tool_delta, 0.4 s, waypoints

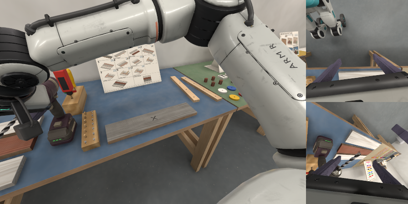R -386 212 194, -77 63 10, -47 -47 -75, 128. L -478 266 -38, 0 100 0, -85 0 -52, 128. Base. Head -31 36. Camera 421, 0 58 81, 100 0 0

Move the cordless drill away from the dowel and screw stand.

R480444448547503514500 L500500500 B500500500
